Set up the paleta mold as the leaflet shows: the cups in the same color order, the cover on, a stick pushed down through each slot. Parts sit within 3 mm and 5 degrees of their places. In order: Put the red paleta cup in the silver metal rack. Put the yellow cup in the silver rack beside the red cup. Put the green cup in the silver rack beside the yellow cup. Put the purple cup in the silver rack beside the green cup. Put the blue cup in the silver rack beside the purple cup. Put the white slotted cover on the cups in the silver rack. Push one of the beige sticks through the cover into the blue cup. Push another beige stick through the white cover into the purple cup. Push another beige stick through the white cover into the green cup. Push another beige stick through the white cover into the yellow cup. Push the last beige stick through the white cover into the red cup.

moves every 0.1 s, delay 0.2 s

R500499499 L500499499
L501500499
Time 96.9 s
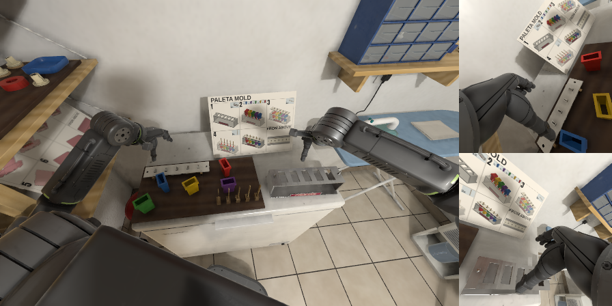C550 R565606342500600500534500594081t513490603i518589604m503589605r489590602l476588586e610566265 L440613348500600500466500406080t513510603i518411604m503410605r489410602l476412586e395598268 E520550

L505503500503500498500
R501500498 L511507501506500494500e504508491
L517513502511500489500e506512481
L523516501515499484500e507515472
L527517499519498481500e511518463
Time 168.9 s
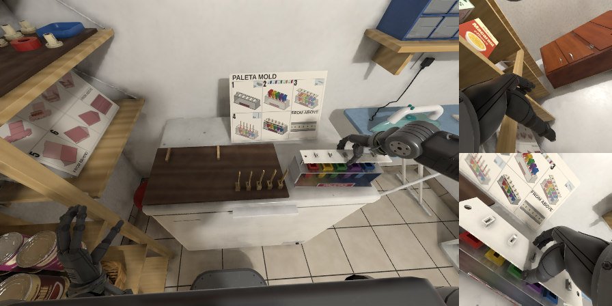C550 R603613340499600500500500600051t513508604i520571605m506571605r492535547l482535543e629553248 L431593280511494599530595502080t513510603i518411604m503410605r489410602l476412586e439594169 E497550

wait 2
R497499500
R496499500
hold
Rt502519498r499501500
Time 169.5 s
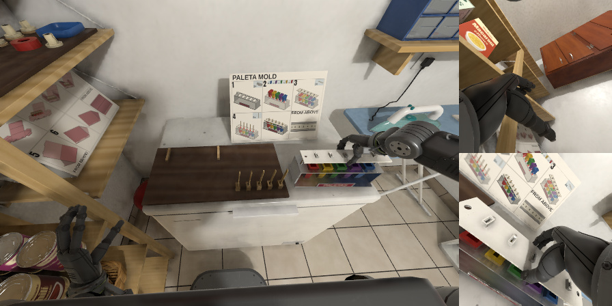C550 R602613340499600500500500600051t513508604i520571605m506571605r492535547l482535543e629553248 L431593280511494599530595502080t513510603i518411604m503410605r489410602l476412586e439594169 E497550

hold
hold
R499504499
R500509499499501501500
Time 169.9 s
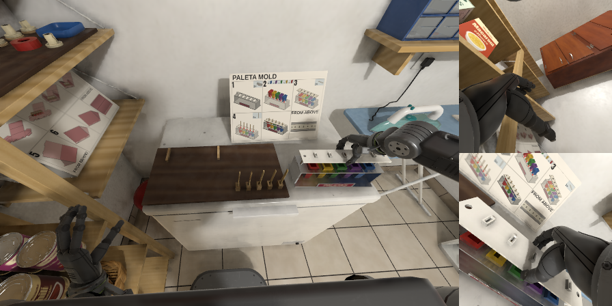C550 R602613340499600500500500600051t514508605i520571605m506571605r491536547l482535543e629553248 L431593280511494599530595502080t513510603i518411604m503410605r489410602l476412586e439594169 E497550

R500512499
R500512499
R500511499
R499510499
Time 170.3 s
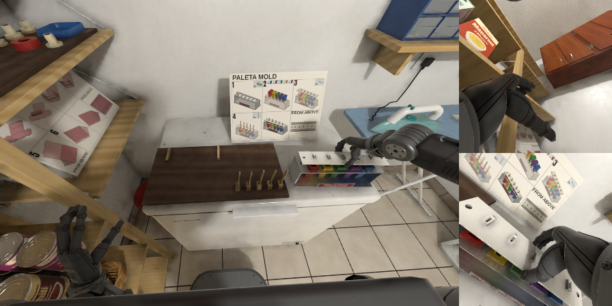C550 R602617339498600499501501600051t514508605i520571605m506571605r491536547l482535543e629553249 L431593280511494599530595502080t513510603i518411604m503410605r489410602l476412586e439594169 E497550

R499506500
R499503500
hold
hold
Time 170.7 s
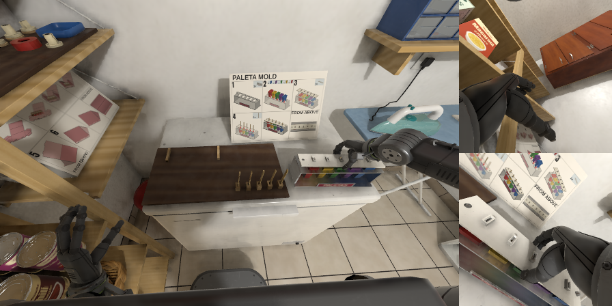C550 R603619340498600499501501600051t513508605i520571605m506571605r491536547l482535543e629553250 L431593280511494599530595502080t513510603i518411604m503410605r489410602l476412586e439594169 E497550

R499501499t501514499i499493500m499493499
R499503499t500505500i500498500m500498500
Rt500499500i500501500m500501500
R499501499t500499500i500501500m500501500
R499491500t500499500i500502500m500502500
R499481500t500498500i500502500m500502500
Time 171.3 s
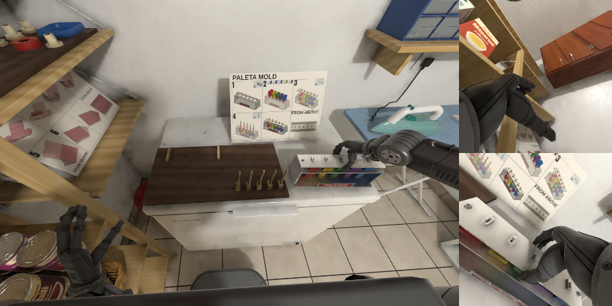C550 R602620340498600499501501600055t513506605i520573605m506573605r491536547l482535543e629554250 L431593280511494599530595502080t513510603i518411604m503410605r489410602l476412586e439594169 E497550

R499472500500499500500t500494500i500505500m500505500r500499501l500500501
R499471499t500492500i500507500m500507500r500499504l500499503
R499479499t500494500i500505500r500499503
Rr501498503l501499504
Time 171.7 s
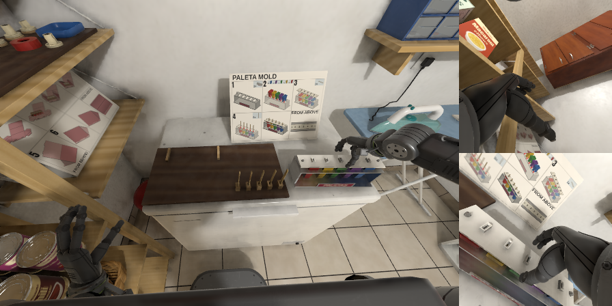C550 R602612339498600499500501600065t513500605i520578606m506578605r491535549l482534544e629553248 L431593280511494599530595502080t513510603i518411604m503410605r489410602l476412586e439594169 E497550

R499496500r500499504l501499503
Rt500501500l501499503
Rr500501503
Rr500500501l500500501
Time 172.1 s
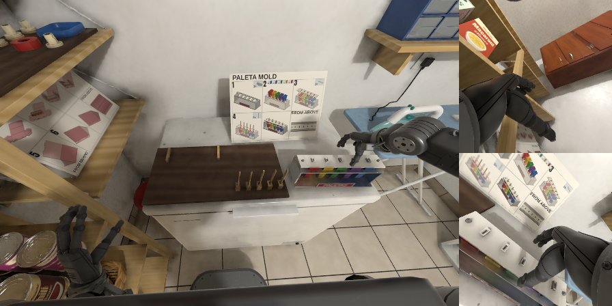C550 R602610339498600499500501600070t513498605i520580606m506581605r491534554l482533549e629553247 L431593280511494599530595502080t513510603i518411604m503410605r489410602l476412586e439594169 E497550

Rt500499500i499502500m499495500
Rt499496500i496505500m498481494
Rt499493499i494507499m499463478
Rt500493498i494505498m500465465r500500501
Rt500495499i498503499m499479469
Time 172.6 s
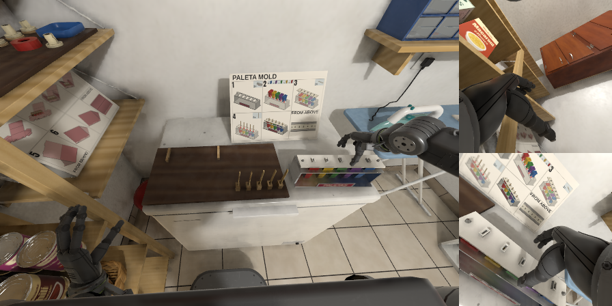C550 R602610339498600499500501600065t512494604i517586605m506558597r492534555l482533550e629553247 L431593280511494599530595502080t513510603i518411604m503410605r489410602l476412586e439594169 E497550

Rm500491480
Ri498503499
Rm500499496
R497499499t500507502i498497501
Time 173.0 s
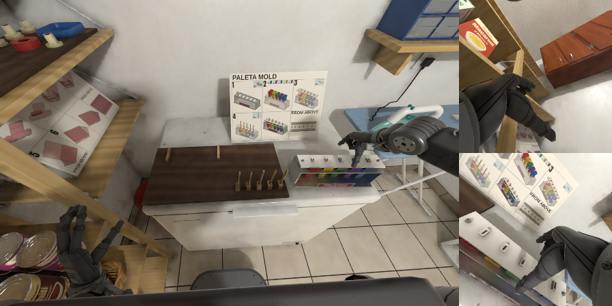C550 R602610339498600499500501600061t512489603i514588604m505537565r492534555l482533550e629553247 L431593280511494599530595502080t513510603i518411604m503410605r489410602l476412586e439594169 E497550

R490499497501498499500t500513501i499492501
R480499495502494498500t500515501i500488501
R470498492505485497500t500511500i500488500
R464498489508476495500t500510500i500489500
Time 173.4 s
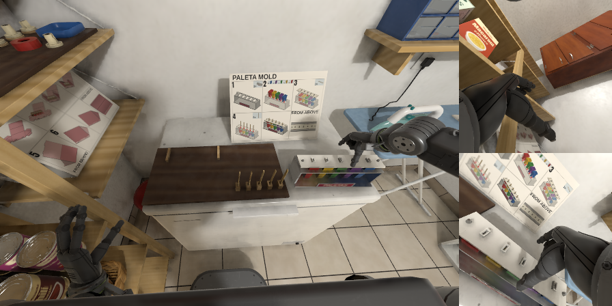C550 R600610339499600500498500600044t512502605i512580605m505536563r492534555l482533550e629553247 L431593280511494599530595502080t513510603i518411604m503410605r489410602l476412586e439594169 E497550

R462498488510470494500t500512500i500488500
R462499488511468494500t500511500i500488500
R463499488511467494500t500509500i500488500
R463499488511467494500t500508500i500488500
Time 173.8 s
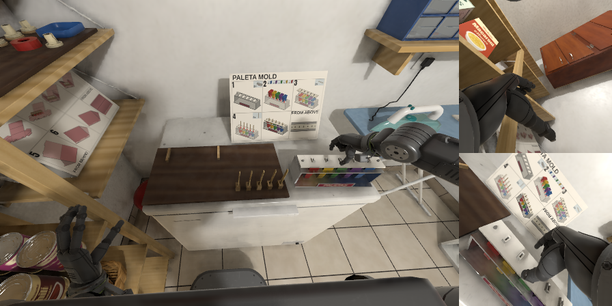C550 R588609336504599511467491594023t512515605i512565605m505536562r492534555l482533550e630553245 L431593280511494599530595502080t513510603i518411604m503410605r489410602l476412586e439594169 E497550

R463499488511467494500i500494500
R463499489511467494500t500505500i500495500
R464499489510466494500t500502499i500497499
R464499489511466494500t501508498i502490498m500501499r500500499l500500499
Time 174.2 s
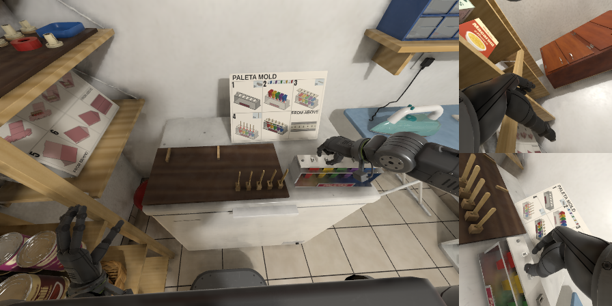C550 R577609333505597524437485576011t512522605i512555606m505536562r492534555l482533550e630553245 L431593280511494599530595502080t513510603i518411604m503410605r489410602l476412586e439594169 E497550

R464499489511466494500t500502500i500499500m500501500r500501500l500500501
R464499489511467494500r500500501l500500501
R463499489511467494500i499504501r500500501
R463499489510469494500
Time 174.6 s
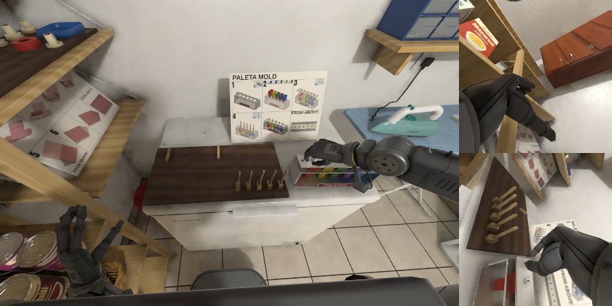C550 R563609329499592539409483538005t513526604i513551605m505537562r492534556l482533550e629553248 L431593280511494599530595502080t513510603i518411604m503410605r489410602l476412586e439594169 E497550

R465499490508476496500
R470499492505484497500
R480499494
hold
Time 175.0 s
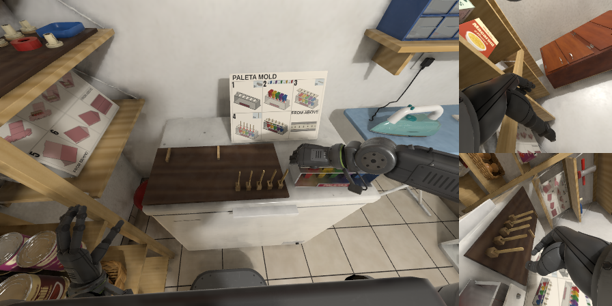C550 R552608326492588546401486509007t513525605i513552605m505537562r492534556l482533550e628554255 L431593280511494599530595502080t513510603i518411604m503410605r489410602l476412586e439594169 E497550

hold
hold
hold
hold
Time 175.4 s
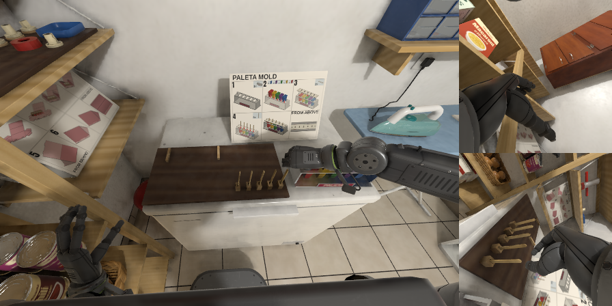C550 R549608325491588547401487505007t513525605i513552605m505537562r492534556l482533550e628554256 L431593280511494599530595502080t513510603i518411604m503410605r489410602l476412586e439594169 E497550

hold
hold
R500500500
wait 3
R501507500500501500500
R502514500500502501500
R502519500
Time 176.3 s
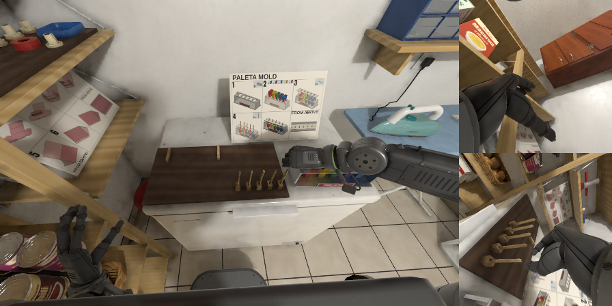C550 R549608325491588547401487505007t513525605i513552605m505537562r492534556l482533550e628554256 L431593280511494599530595502080t513510603i518411604m503410605r489410602l476412586e439594169 E497550

R500519499t500504500i500497500
R500514500500501500500t500506500i501495500
R499508500t500506500i501494500
Rt500506500i501494500
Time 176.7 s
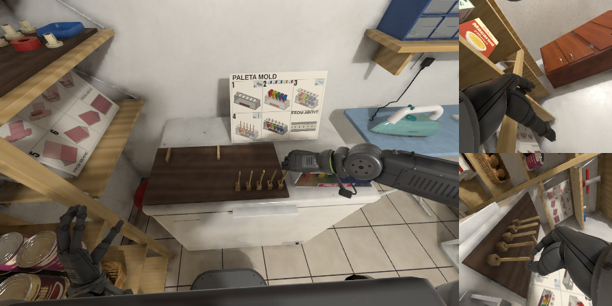C550 R550614326490588547401486506004t513527605i513551606m505537562r492534556l482533550e627556257 L431593280511494599530595502080t513510603i518411604m503410605r489410602l476412586e439594169 E497550

R499500499t500506500i500494500
Rt500503499i500497499
Rt501507497i501492497m500499499r500500498l501500499
Rt501509496i501492497m500500497l501500498
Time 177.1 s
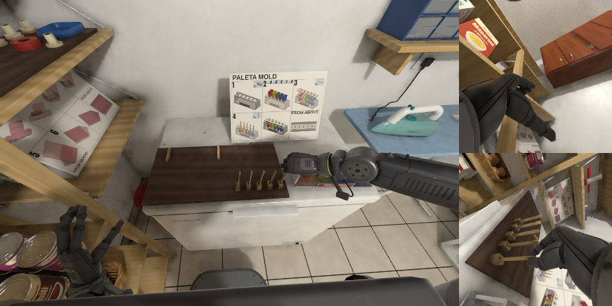C550 R550616326491588547401486507000t512533605i514545606m505537562r492534556l482533550e627556257 L431593280511494599530595502080t513510603i518411604m503410605r489410602l476412586e439594169 E497550

Ri501495498r500500497
Rt501509497m500500497l501500498
R499498500i501497498m500500497r500500498l500500498
R499490500r500500498l500500498
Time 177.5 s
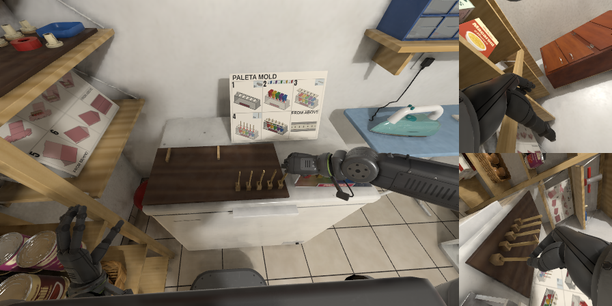C550 R550616325491588547401486507000t512532605i514542605m505537559r492534553l483533548e627556257 L431593280511494599530595502080t513510603i518411604m503410605r489410602l476412586e439594169 E497550

R500479500m501500497r500500498l500500498
R502463500
R505450500m500500498r500500498l500501498
R514444502
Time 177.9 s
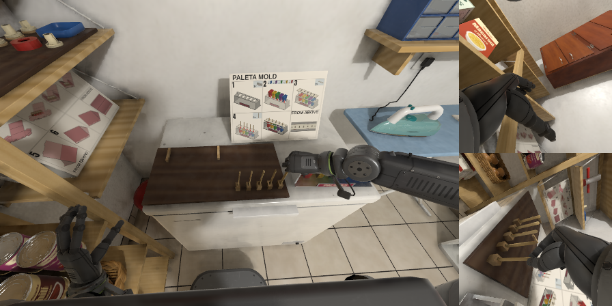C550 R550612326491588547401486507000t512532605i515542605m505537556r492534551l482533546e628555255 L431593280511494599530595502080t513510603i518411604m503410605r489410602l476412586e439594169 E497550

R526446504
R540457507
R552470510500501500500t502510497r500501499l500501499
R560483511
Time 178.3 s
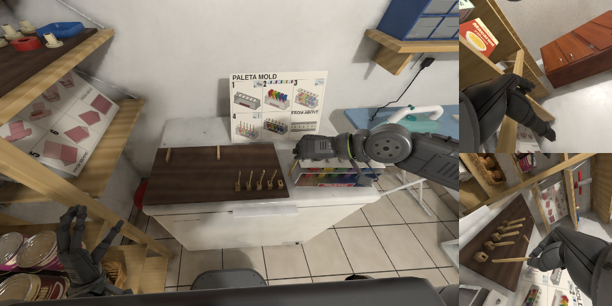C550 R556593326491588547401486507000t512532605i515542605m505537555r492534549l482534544e629552248 L431593280511494599530595502080t513510603i518411604m503410605r489410602l476412586e439594169 E497550

R564491512e502503481 Le501500500
R565495512
R565496512r500501499
R565497512
